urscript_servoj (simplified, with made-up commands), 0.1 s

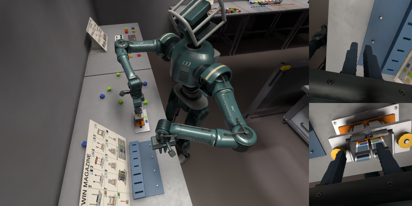R joints 98 19 -105 103 -85 76 103, 403 -21 169, 0 0 -100, -34 -94 0, 54. L joints 84 65 -89 111 86 -88 -64, 422 303 171, 0 2 -100, 94 -34 -1, 12. Torso joints 495. Base. Camera 626 581 919, -34 -58 -74, -86 51 -1
right: servoj([1.7101, 0.3245, -1.8295, 1.8017, -1.4882, 1.3285, 1.8023])
right: rq_move(129)
left: servoj([1.4743, 1.1308, -1.5526, 1.9324, 1.4949, -1.5325, -1.1170])
left: rq_move(227)
set_torso([0.495])
set_base([0.000, 0.000, 0.0000])

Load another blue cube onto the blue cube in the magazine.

right: servoj([1.7541, 0.3295, -1.8081, 1.8336, -1.4781, 1.3561, 1.8288])
left: servoj([1.4744, 1.1315, -1.5525, 1.9336, 1.4948, -1.5326, -1.1165])
set_base([0.000, 0.000, -0.0002])
